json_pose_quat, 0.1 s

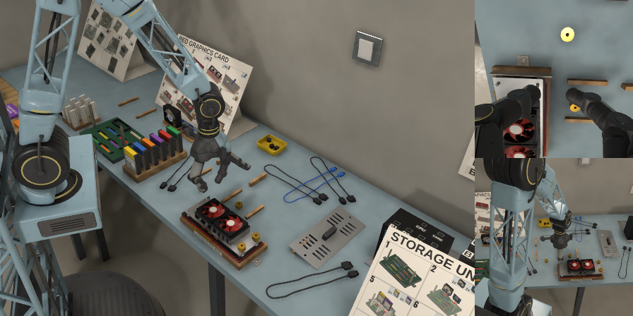R 498 -19 97, 0 -1 -100, 89 45 0, 33, tips 0 -30 176, 30 123 158, 0 27 178, -30 121 160. Base. Camera 275 -1038 983, 23 76 -61, 96 -28 0
{"arm": {"position": [0.498, -0.019, 0.097], "rotation": [0.003, 0.524, 0.852, -0.004], "gripper": 0.033, "thumb": [0.000, -0.030, 0.176], "index": [0.030, 0.123, 0.158], "middle": [0.000, 0.027, 0.178], "ring": [-0.030, 0.121, 0.160]}, "base": [0.000, 0.000, 0.000]}

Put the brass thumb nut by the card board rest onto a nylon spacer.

{"arm": {"position": [0.488, 0.027, 0.078], "rotation": [0.002, 0.523, 0.852, -0.001], "gripper": 0.029, "thumb": [0.000, -0.028, 0.175], "index": [0.030, 0.124, 0.157], "middle": [0.000, 0.024, 0.177], "ring": [-0.030, 0.124, 0.157]}}
